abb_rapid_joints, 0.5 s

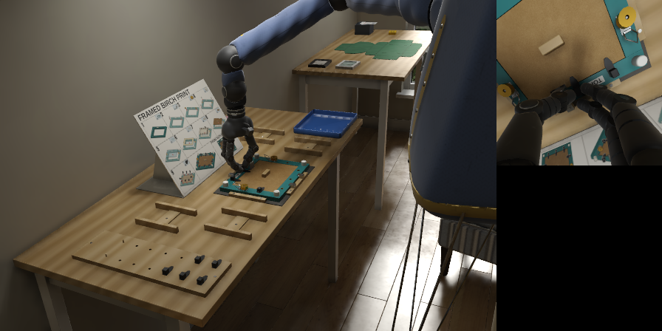R joints 90 58 -113 101 -68 -5 87, 699 -451 41, -1 0 -100, 70 71 -1, 4, tips 0 -18 176, 15 12 179, -15 7 176. Torso joints 828. Base. Camera 228 1042 773, 26 -87 -43, -96 -26 -6
MoveAbsJ [90.0,58.4,-112.8,101.4,-68.1,-4.5,86.5], vmax, fine, tool0;
g_MoveTo 4.1;
Set_thumb [0.0,-17.5,175.6];
Set_index [15.2,11.5,178.6];
Set_middle [-15.2,6.7,176.5];
Set_torso [827.7];
Set_base [0.0,0.0,0.0];

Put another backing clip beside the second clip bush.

MoveAbsJ [89.9,58.5,-112.8,101.4,-68.1,-4.6,86.5], vmax, fine, tool0;
g_MoveTo 8.1;
Set_thumb [0.0,-22.3,177.8];
Set_index [15.2,11.5,177.6];
Set_middle [-15.2,6.4,176.3];
